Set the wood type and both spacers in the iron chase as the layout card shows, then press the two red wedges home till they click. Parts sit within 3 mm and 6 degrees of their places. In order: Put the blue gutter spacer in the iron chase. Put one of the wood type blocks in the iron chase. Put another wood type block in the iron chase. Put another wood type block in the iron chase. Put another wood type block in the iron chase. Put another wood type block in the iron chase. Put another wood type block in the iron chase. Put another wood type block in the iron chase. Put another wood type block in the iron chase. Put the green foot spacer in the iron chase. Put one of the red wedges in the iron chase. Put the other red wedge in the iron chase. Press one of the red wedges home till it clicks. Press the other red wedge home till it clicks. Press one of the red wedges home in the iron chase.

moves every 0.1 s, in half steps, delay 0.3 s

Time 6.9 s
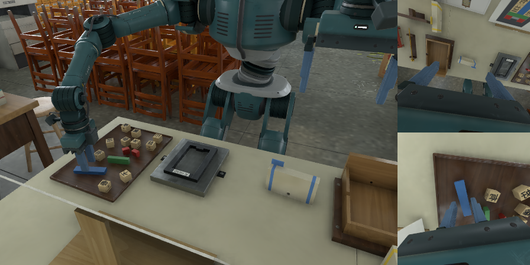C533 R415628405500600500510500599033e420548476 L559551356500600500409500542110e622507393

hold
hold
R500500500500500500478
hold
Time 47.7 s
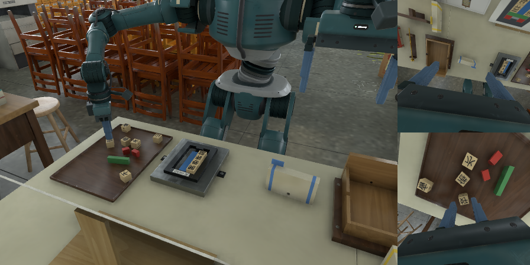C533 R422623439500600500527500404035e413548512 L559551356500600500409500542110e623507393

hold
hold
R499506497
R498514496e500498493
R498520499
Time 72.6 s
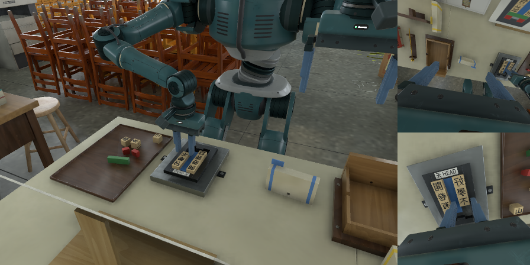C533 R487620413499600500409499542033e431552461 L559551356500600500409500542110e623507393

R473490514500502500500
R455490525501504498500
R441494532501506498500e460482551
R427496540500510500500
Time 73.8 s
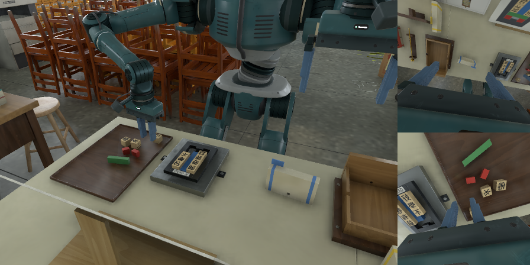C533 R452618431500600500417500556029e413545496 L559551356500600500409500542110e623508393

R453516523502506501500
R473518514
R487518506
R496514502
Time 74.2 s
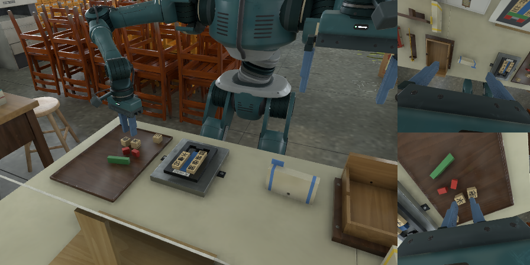C533 R438620439500600500421500561029e412544508 L559551356500600500409500542110e623508393

hold
hold
R500500500
hold
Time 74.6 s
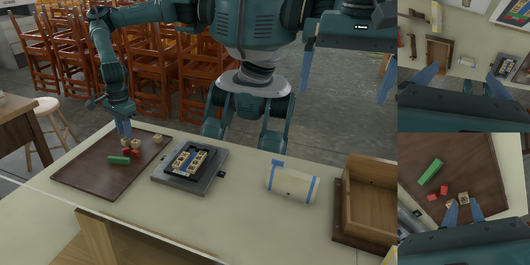C533 R435624441500600500422500562029e412544508 L559551356500600500409500542110e622507393

hold
R500502500
R500508500
R498512499
R498512499
R498510499
R500510500
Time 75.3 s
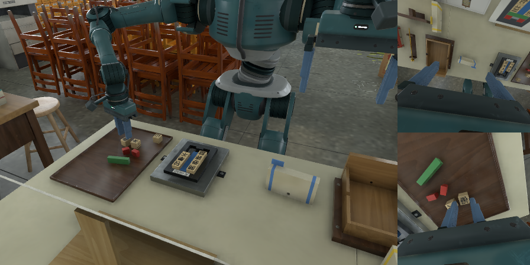C533 R435625441500600500422500562029e412545508 L559551356500600500409500542110e622507393

R500512500
R500512500
R500500500
hold
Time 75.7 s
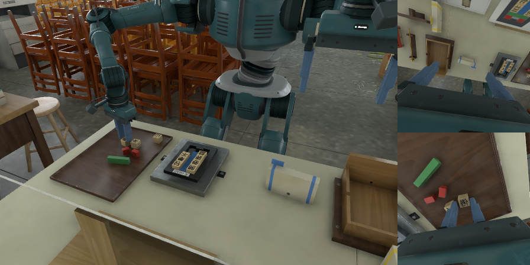C533 R435627440500600500422500562029e412545508 L559551356500600500409500542110e622507393

hold
hold
hold
hold
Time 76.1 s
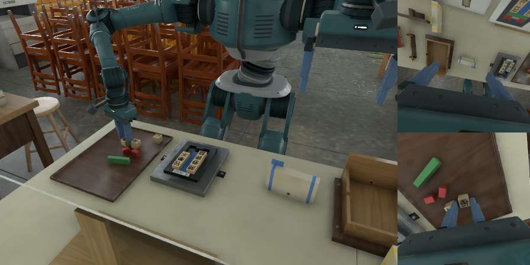C533 R435627440500600500422500562029e412545508 L559551356500600500409500542110e622508393

R499496502
R499490502
R500486500
R500486500
R500490500
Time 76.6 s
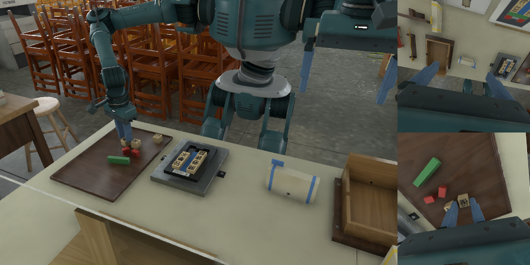C533 R435625441500600500422500562029e412545508 L559551356500600500409500542110e622507393

R500494500
hold
hold
hold
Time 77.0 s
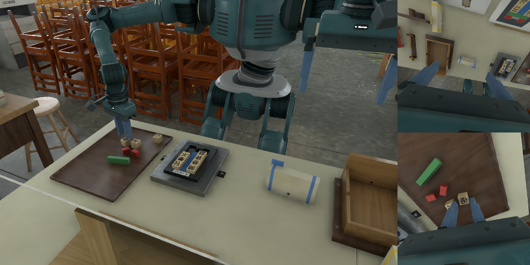C533 R435624441500600500422500562029e412544509 L559551356500600500409500542110e622507393

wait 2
R500502500
R500506500
R498512499
R498512499
R500512500
R500512500
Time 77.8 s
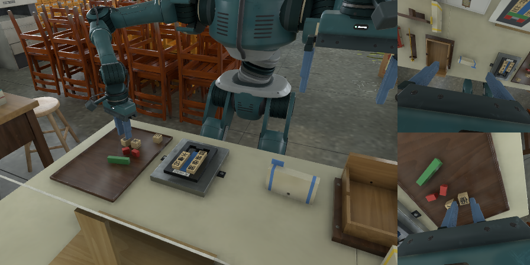C533 R435624441500600500422500562029e412545508 L559551356500600500409500542110e622507393

R500512500
R500512500
R500510500
R500506500
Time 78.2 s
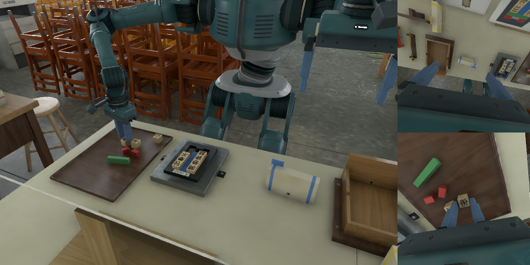C533 R435627440500600500422500562029e412546508 L559551356500600500409500542110e622507393

hold
hold
R500500500500500500484
hold
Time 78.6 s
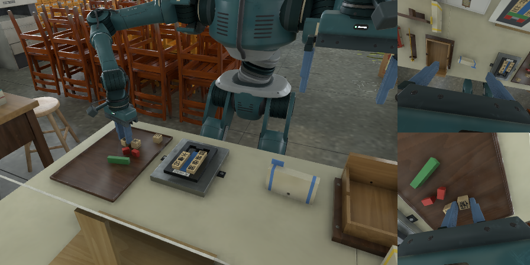C533 R435629440500600500422500562029e412546507 L559551356500600500409500542110e622507393

hold
hold
hold
R500486500
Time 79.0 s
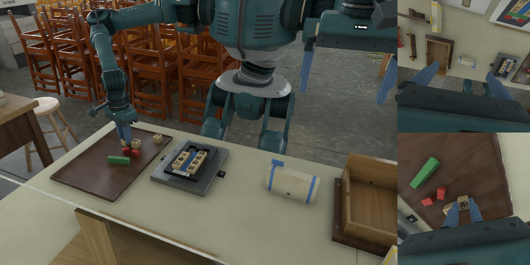C533 R435629440500600500422500562023e412546507 L559551356500600500409500542110e622507393

R501468498
R516448493500498500500
R536438487502494501500
R564448475502492504500
R588472466502490504500
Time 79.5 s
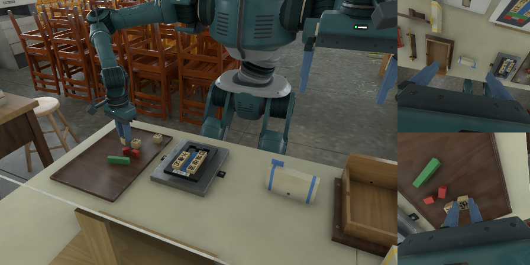C533 R436623440500600500421500562023e412544508 L559551356500600500409500542110e622507393

R601490460504486505500e514510406
R603498459504486505500e523508395
R603498459504486505500e532512396
R605500460502486504500
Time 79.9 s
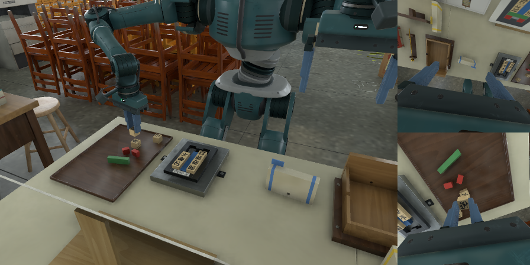C533 R450615434497600501418497557023e414545494 L559551356500600500409500542110e622508393

R601502460502486504500
R594502463502488504500
R581506469501492503500
R566512474499494502500
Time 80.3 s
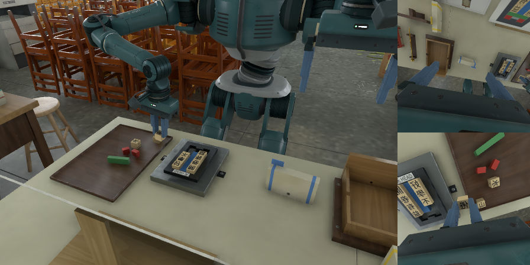C533 R473615426493600504412492547023e423548471 L559551356500600500409500542110e622507393

R539518486
R515522495500498500500
R501518498
R498510499
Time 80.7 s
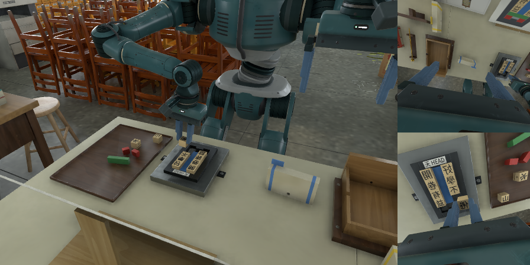C533 R489617420491599504410490542023e432551459 L559551356500600500409500542110e622508393

hold
hold
hold
R500502500
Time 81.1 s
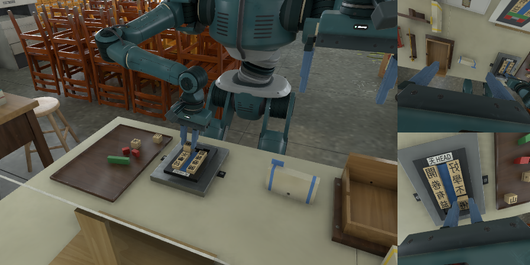C533 R490620419491599504410490541023e433553459 L559551356500600500409500542110e622508393

R502506501502500501500
R502508501
R502508501
R501504498
R502502497
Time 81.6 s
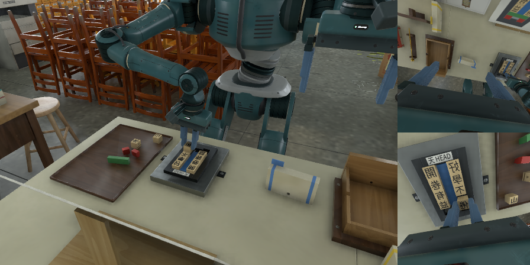C533 R490621419490599505410489541023e433553458 L559551356500600500409500542110e622508393

R502502497
R502502497
R501504498498502499500
R499506497496502495500
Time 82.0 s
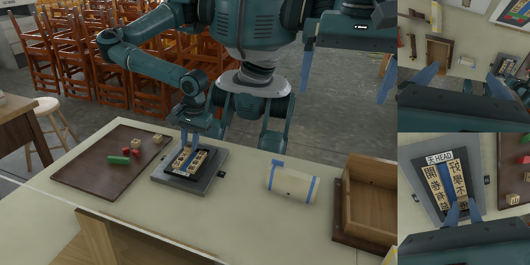C533 R490622419490599505410489541023e434553458 L559551356500600500409500542110e622508393

R499510497496500491500
R498510496494500490500
R497510498494500490500
R498508499496500491500
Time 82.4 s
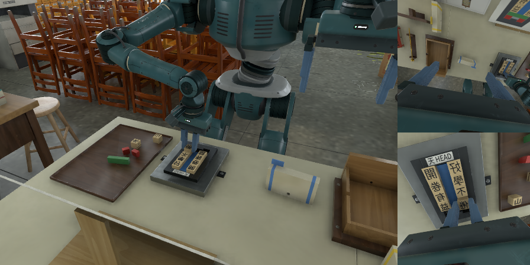C533 R490623419493600503410493542023e433554460 L559551356500600500409500542110e622508393

hold
hold
R500500500500500500510
hold
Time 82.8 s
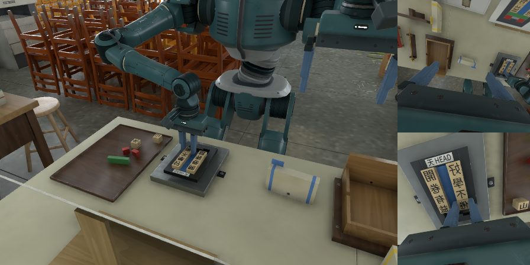C533 R489625418500600500409499542023e430555463 L559551356500600500409500542110e622508393

hold
hold
hold
R500496500
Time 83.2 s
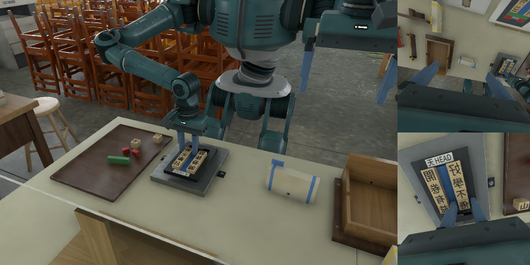C533 R489625418500600500409499542033e430555463 L559551356500600500409500542110e622508393

R500490500
R500484500
R500480500
R500484500
R500492500
hold
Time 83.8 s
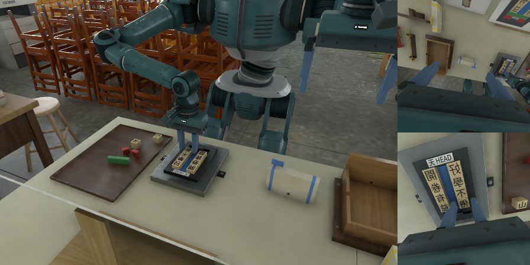C533 R489622418499600500409499542033e430554463 L559551356500600500409500542110e622508393

hold
R497500501500500500540
R484494500500498500540
R468490499500496500540
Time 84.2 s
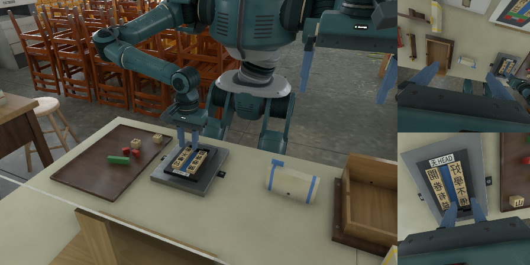C533 R489621418500600500409499542033e430553463 L559551356500600500409500542110e622508393

R443490498500494500534
R422494498500490500500
R403496498500488500500
R393500499500486500500
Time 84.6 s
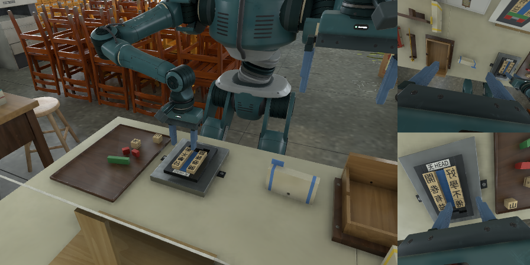C533 R482619418499600500408499540064e426552467 L559551356500600500409500542110e622508393

R389500499500484500500
R392500498500482500500
R397500497500484500500
R403502498500486500500
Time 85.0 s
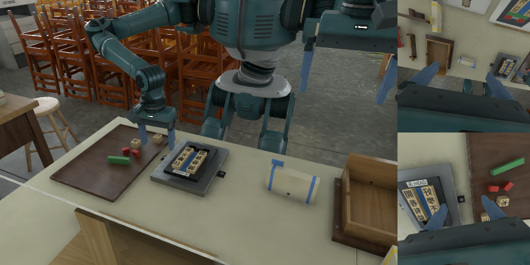C533 R460619418500600500405500530080e419548479 L559551356500600500409500542110e622508393

R419510499500490500500
R437516500500492500500
R462520498
R482520499
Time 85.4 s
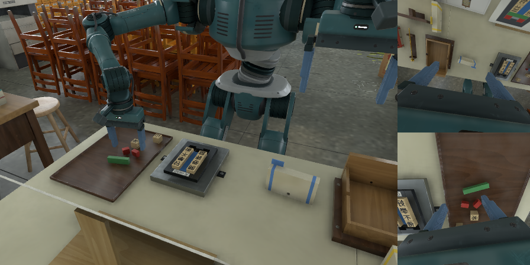C533 R438620417500600500402500520080e416546487 L559551356500600500409500542110e622508393

R495514501
R497506501
hold
hold
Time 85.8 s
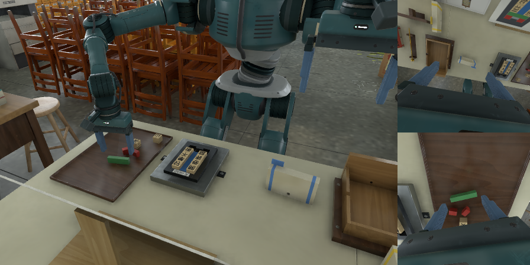C533 R434623417500600500402500518080e416548487 L559551356500600500409500542110e622508393

hold
R501508498500498500500
R501516498
R500522500
R500522500
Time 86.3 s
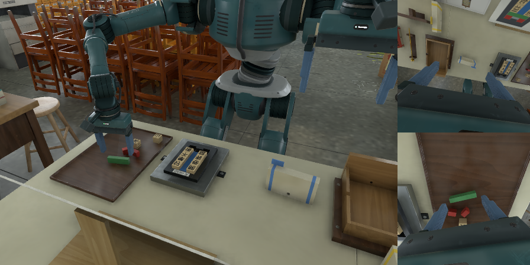C533 R434624417500600500402500518080e416548487 L559551356500600500409500542110e622508393

R500516500
R500510500
R500506500
hold
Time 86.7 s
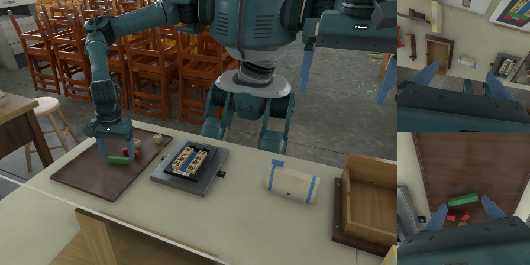C533 R434628417500600500402500517080e416550486 L559551356500600500409500542110e622508393

hold
hold
R500498500500500500478
hold
hold
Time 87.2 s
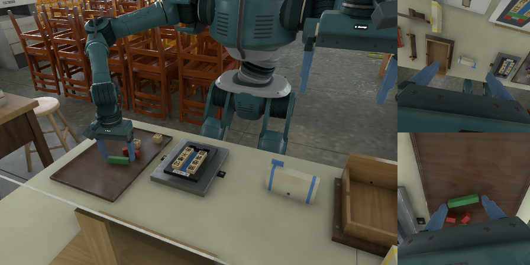C533 R434629417500600500402500517080e416550486 L559551356500600500409500542110e622508393

hold
hold
hold
R500492500
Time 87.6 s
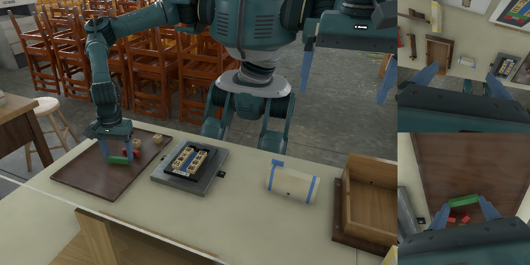C533 R434629417500600500402500517068e416550486 L559551356500600500409500542110e622508393

R500476500
R507458500
R522444502500502500500
R549446504500506500500e497476498
R577462508501508503500e502484485
R595480508501510503500e509494468
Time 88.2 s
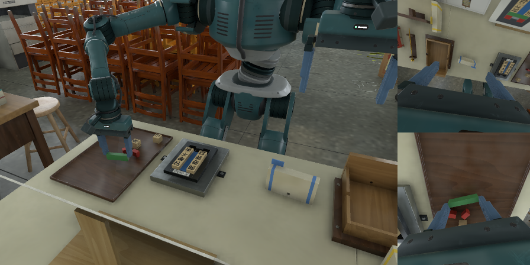C533 R435623417500600500402500518068e415547487 L559551356500600500409500542110e622508393

R603492508502512501500
R603500508502514501500
R603502510501514503500
R603500510501514503500
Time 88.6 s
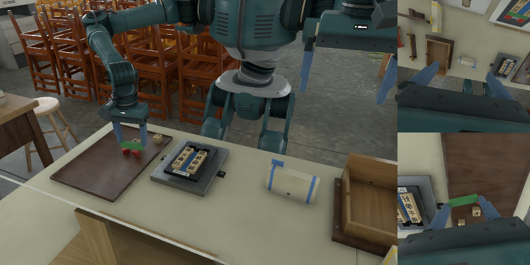C533 R455615419498600500403498525068e417545482 L559551356500600500409500542110e622508393

R604500509500514500500
R600502508500512500500
R594502507502510501500
R580506506502508501500
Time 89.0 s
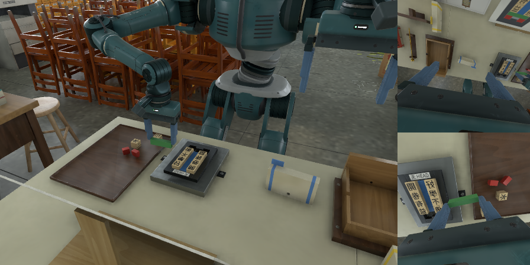C533 R477615421497600501407496535068e423548470 L559551356500600500409500542110e622508393

R565510504500506500500
R542516504500504500500
R520520502
R504518500
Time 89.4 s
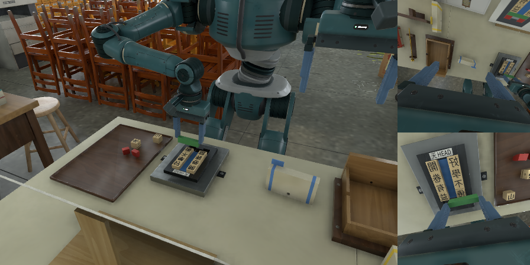C533 R495617422496600502409495541068e432552459 L559551356500600500409500542110e622508393

hold
hold
hold
R500502500
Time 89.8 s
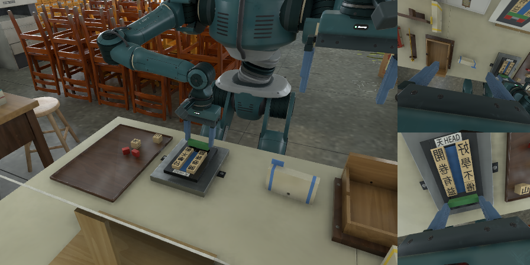C533 R498620423496600502409495542068e434554458 L559551356500600500409500542110e622508393

hold
hold
hold
R498500499
R498502496500502500500
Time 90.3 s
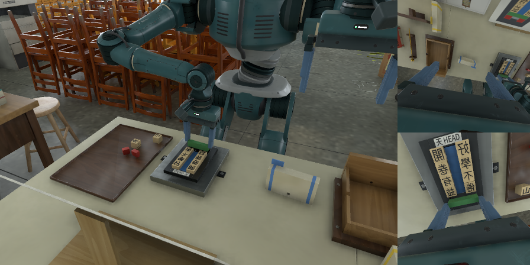C533 R498620423496600502409496542068e434554458 L559551356500600500409500542110e622508393

R498506496
R499508497
R500508500
R501506498
R501506498
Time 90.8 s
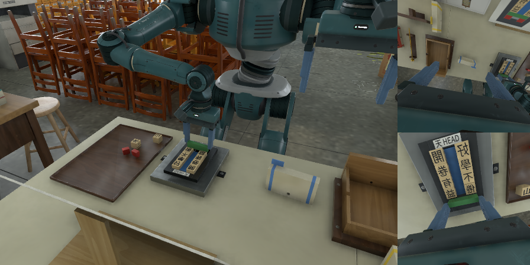C533 R497621422496600502410495543068e434555458 L559551356500600500409500542110e622508393

R501506498501500498500
R501508498499500497500
R498508499498500496500
R497508498498500496500
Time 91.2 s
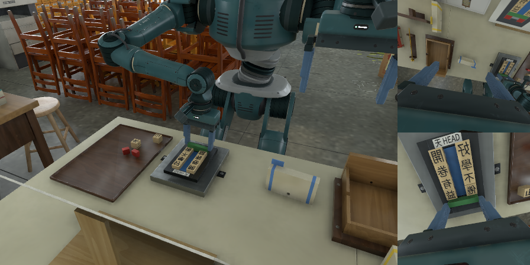C533 R497623422496600502410496543068e435556458 L559551356500600500409500542110e622508393

R498508496498500496500
R498506496
R498504499499500497500
hold
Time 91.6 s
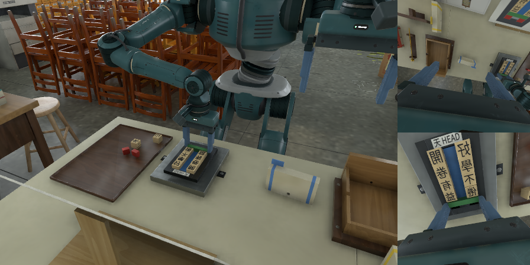C533 R497624421499600501410499543068e434557459 L559551356500600500409500542110e622508393

hold
R501500498500500500510
hold
R500500500
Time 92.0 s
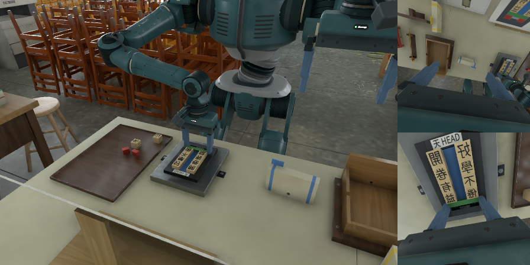C533 R497625421500600500410500543068e433557460 L559551356500600500409500542110e622508393

hold
hold
R500496500
R500490500
R500484500
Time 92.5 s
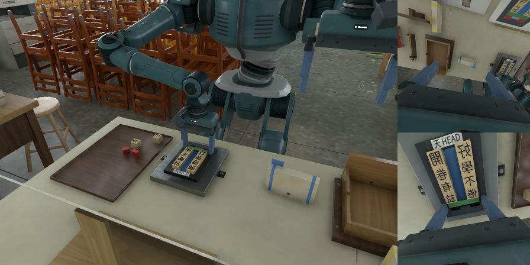C533 R497625421500600500410500543078e433557460 L559551356500600500409500542110e622508393

R500480500
R500484500
R498492499
hold
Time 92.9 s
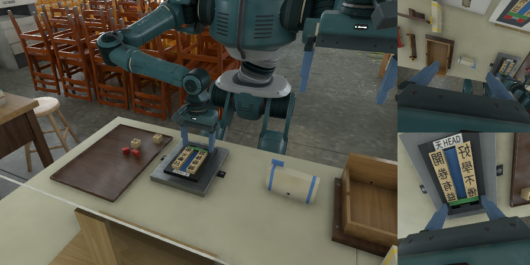C533 R497622421500600500410500543078e433555460 L559551356500600500409500542110e622508393

hold
R497498501500500500460
R487494502500500500460
R471490501500502500460
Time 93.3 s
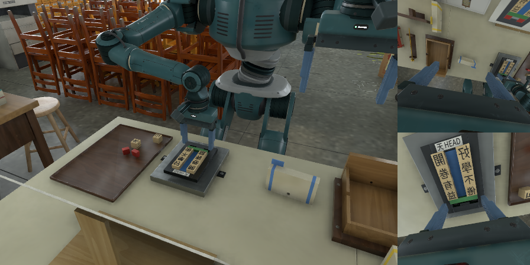C533 R497621421500600500410500543078e433555460 L559551356500600500409500542110e622508393

R449490504500504500462
R429494506500506500500
R412498508500510500500
R402498509500512500500
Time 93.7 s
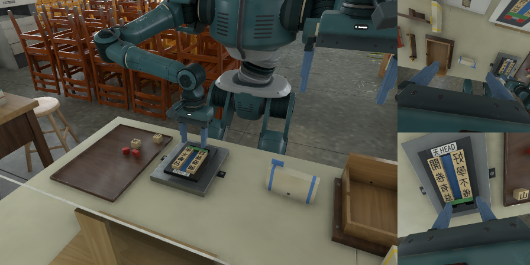C533 R488619421500600500410500545042e429553464 L559551356500600500409500542110e622508393

R397498509500512500500
R397500509499512502500
R404502508499512502500
R414504507500510500500
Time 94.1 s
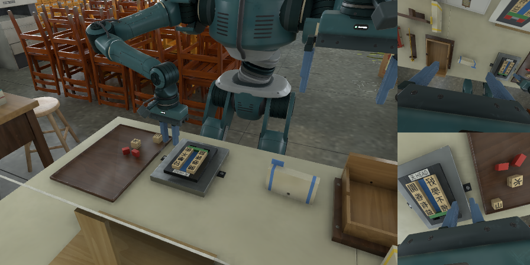C533 R467619423500600500415500552027e420550478 L559551356500600500409500542110e622508393

R429510506500508500500
R444516504
R466520503502502501500
R485520502502502501500
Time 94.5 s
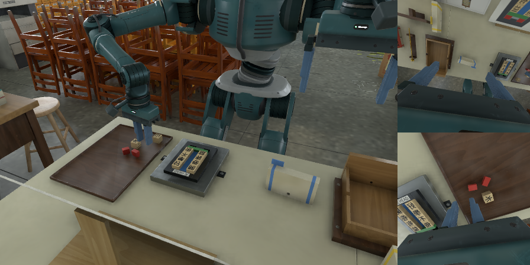C533 R451620425500600500418501557027e415548489 L559551356500600500409500542110e622508393

R496514500
hold
hold
hold
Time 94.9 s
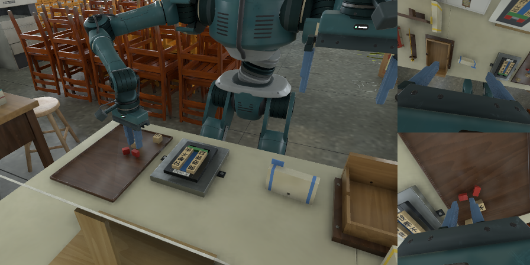C533 R446623425500600500419500558027e415549491 L559551356500600500409500542110e622508393

hold
R500502500
R502508501
R502512501
R502512501
R502510501
R500512500
